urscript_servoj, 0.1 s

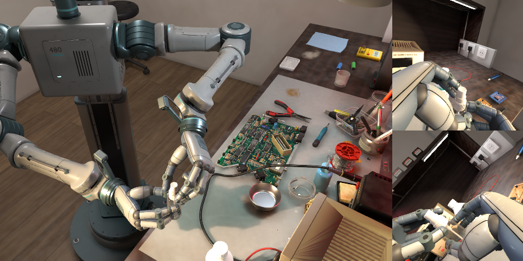R joints 56 0 111 67 -22 5 -17, 606 290 110, -4 100 5, 100 4 -1, 24, tips 15 28 122, 24 67 122, 6 66 123, -8 29 65, -17 31 56. L joints 145 88 34 120 34 38 -80, 604 294 145, 56 -56 -61, -79 -59 -18, 36, tips 15 -22 122, 24 -73 123, 6 -73 123, -9 -31 78, -19 -32 70. Torso joints 733. Camera 1054 306 694, -76 6 -65, 7 100 0
servoj([0.9812, 0.0064, 1.9437, 1.1774, -0.3868, 0.0887, -0.3029]) # right
rq_move(190) # right
set_thumb([0.015, 0.028, 0.122]) # right
set_index([0.024, 0.067, 0.122]) # right
set_middle([0.006, 0.066, 0.123]) # right
set_ring([-0.008, 0.029, 0.065]) # right
set_little([-0.017, 0.031, 0.056]) # right
servoj([2.5372, 1.5334, 0.5884, 2.0920, 0.5852, 0.6547, -1.3950]) # left
rq_move(156) # left
set_thumb([0.015, -0.022, 0.122]) # left
set_index([0.024, -0.073, 0.123]) # left
set_middle([0.006, -0.073, 0.123]) # left
set_ring([-0.009, -0.031, 0.078]) # left
set_little([-0.019, -0.032, 0.070]) # left
set_torso([0.733])

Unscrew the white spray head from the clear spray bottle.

servoj([1.0646, -0.0076, 1.8974, 1.0354, -0.2691, -0.1858, -0.1959]) # right
rq_move(231) # right
set_thumb([0.019, 0.058, 0.110]) # right
set_index([0.022, 0.053, 0.118]) # right
set_middle([0.005, 0.052, 0.117]) # right
set_ring([-0.008, 0.029, 0.063]) # right
set_little([-0.017, 0.031, 0.058]) # right
servoj([2.5548, 1.5370, 0.5769, 2.0095, 0.9671, 0.5079, -1.7713]) # left
set_little([-0.017, -0.032, 0.071]) # left
